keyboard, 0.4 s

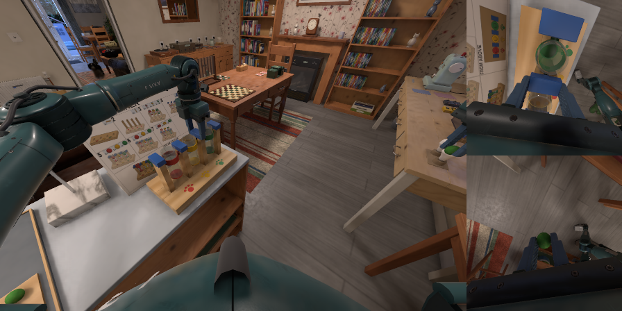R 614 277 333, -1 100 0, 2 0 -100, 23. L -133 321 474, 0 100 0, 79 0 -61, 50. Base. Camera 1351, 0 67 74, 100 0 0

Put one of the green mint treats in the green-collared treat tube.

R> x23 L> f6 x10
